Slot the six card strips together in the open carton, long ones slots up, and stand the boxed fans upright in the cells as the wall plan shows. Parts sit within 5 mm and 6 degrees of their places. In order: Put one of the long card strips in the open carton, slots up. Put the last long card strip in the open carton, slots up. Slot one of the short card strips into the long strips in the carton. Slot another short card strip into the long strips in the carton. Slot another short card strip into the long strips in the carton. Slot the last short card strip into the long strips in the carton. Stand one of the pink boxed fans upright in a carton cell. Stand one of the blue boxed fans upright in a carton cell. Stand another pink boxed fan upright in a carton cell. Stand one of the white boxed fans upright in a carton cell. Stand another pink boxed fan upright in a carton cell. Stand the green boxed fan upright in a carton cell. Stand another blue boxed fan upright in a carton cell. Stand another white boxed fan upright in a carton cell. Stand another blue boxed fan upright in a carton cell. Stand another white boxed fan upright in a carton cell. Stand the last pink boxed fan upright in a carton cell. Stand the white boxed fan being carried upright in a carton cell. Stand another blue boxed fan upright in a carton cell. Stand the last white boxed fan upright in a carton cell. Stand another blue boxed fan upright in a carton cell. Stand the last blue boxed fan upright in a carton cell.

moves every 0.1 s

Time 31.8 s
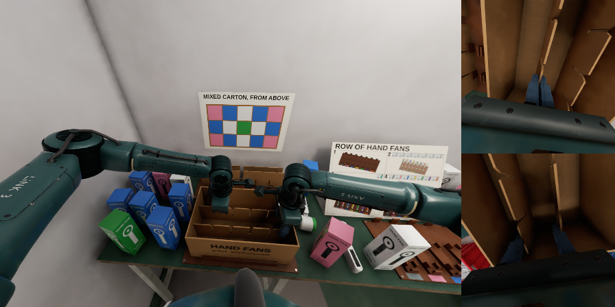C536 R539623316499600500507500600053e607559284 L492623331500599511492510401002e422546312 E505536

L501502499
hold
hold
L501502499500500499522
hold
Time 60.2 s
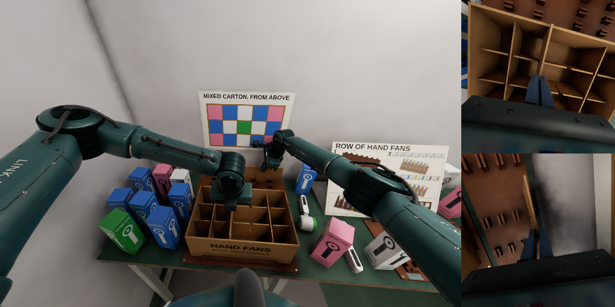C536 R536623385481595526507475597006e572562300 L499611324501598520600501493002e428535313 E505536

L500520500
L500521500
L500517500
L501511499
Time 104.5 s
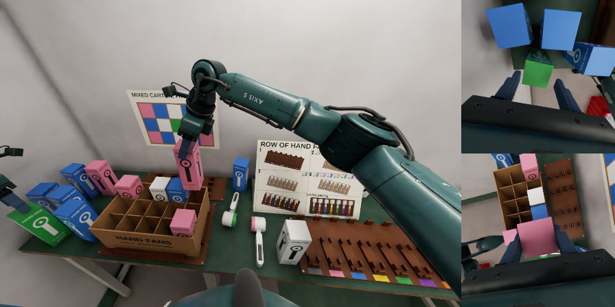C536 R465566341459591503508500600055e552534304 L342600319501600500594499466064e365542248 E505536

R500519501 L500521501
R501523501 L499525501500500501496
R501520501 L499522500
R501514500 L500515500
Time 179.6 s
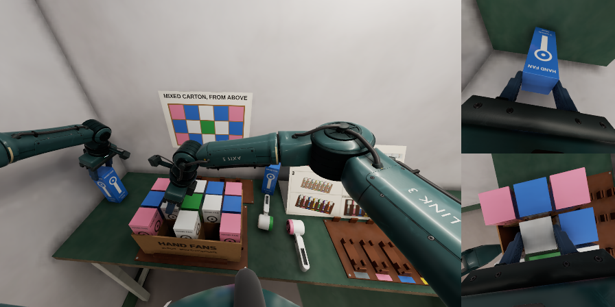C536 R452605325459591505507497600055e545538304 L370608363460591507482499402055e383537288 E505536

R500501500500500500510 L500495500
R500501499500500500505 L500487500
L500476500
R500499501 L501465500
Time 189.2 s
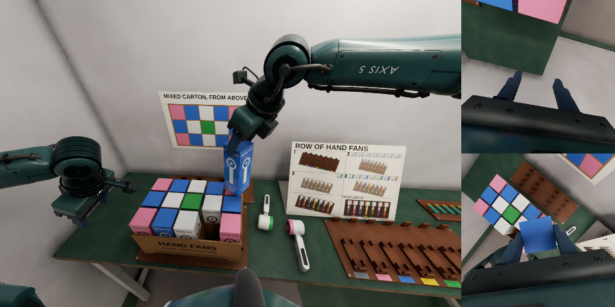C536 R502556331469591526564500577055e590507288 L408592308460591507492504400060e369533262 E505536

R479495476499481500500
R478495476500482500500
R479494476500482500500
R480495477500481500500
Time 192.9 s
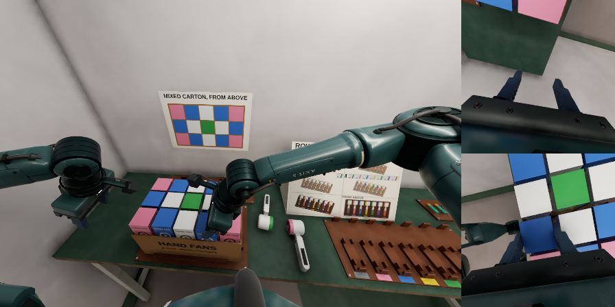C536 R482605306460591507508496600055e576531301 L408592308460591507492504400060e369533262 E505536

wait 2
R500500499
hold
R500500499500500500510
R500500499500500500505
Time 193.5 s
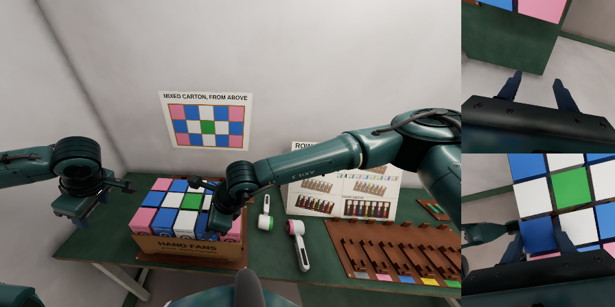C536 R482605306460591507508496600057e576532302 L408592308460591507492504400060e369533262 E505536

hold
R500500500
hold
hold
R500499500
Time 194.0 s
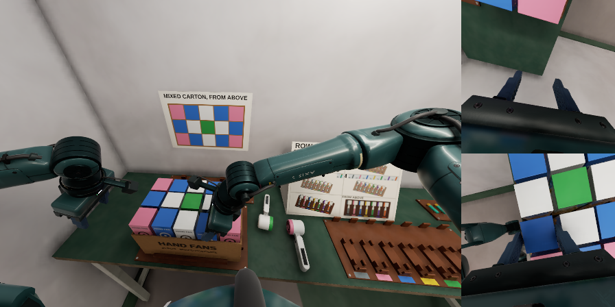C536 R482605306460591507508496600060e576532302 L408592308460591507492504400060e369533262 E505536

R500495500
R500489500
R500480500
R500472500
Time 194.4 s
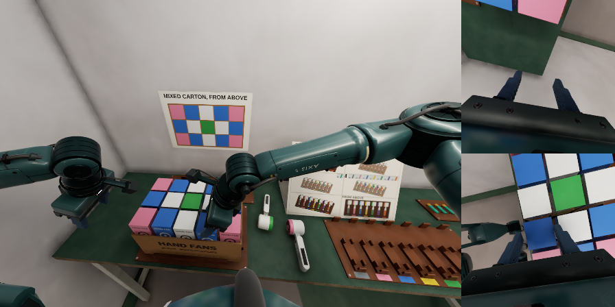C536 R482599306460591507508496600060e577529301 L408592308460591507492504400060e369533262 E505536

R500462500
R500456500e504476493
R500459500e503478493
R500466500e502485495
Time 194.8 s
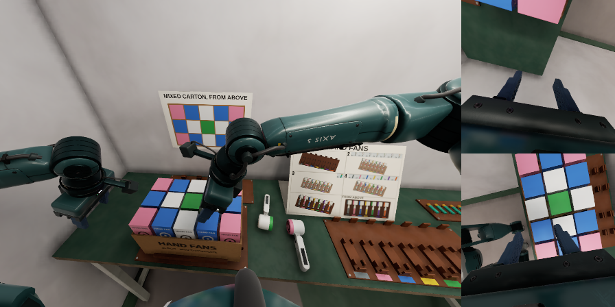C536 R482581306460591507508496600060e579520298 L408592308460591507492504400060e369533262 E505536

R500476500e503489496
R500485500
R499493500 L500500500499500500500
R499498500
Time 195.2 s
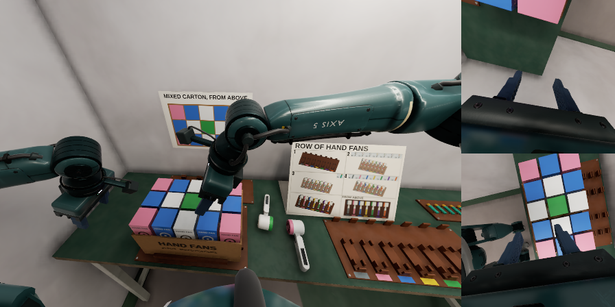C536 R482575306460591507508496600060e579517297 L408592308460591506492503400060e369533262 E505536

hold
hold
hold
hold
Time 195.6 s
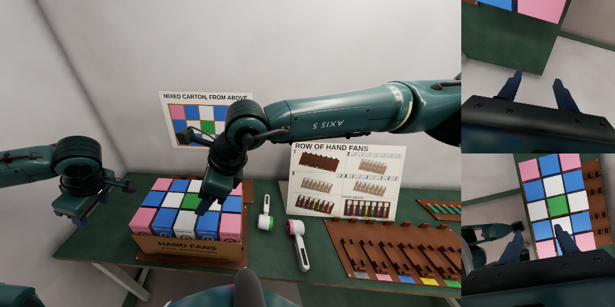C536 R482576306460591507508496600060e579517297 L408592308460591506492503400060e369533262 E505536

hold
hold
hold
hold
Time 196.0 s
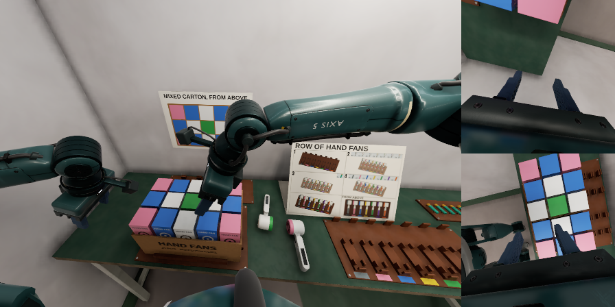C536 R482576306460591507508496600060e579517297 L408592308460591506492503400060e369533262 E505536

done
